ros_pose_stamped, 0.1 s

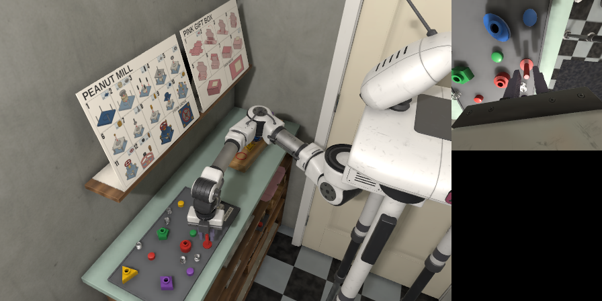R 591 213 59, 0 -1 -100, -95 -30 0, 26. Base. Camera 233 817 1015, 34 -69 -64, -90 -44 1
pose: {position: {x: 0.5911, y: 0.2134, z: 0.0588}, orientation: {x: 0.807, y: -0.591, z: 0.001, w: 0.003}}
gripper: {position: 0.0257}
base: {forward: 0.0000, left: 0.0000, turn_left: 0.000}

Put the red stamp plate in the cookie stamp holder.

pose: {position: {x: 0.5915, y: 0.2132, z: 0.0549}, orientation: {x: 0.807, y: -0.591, z: 0.001, w: 0.003}}
base: {forward: 0.0000, left: -0.0001, turn_left: 0.000}
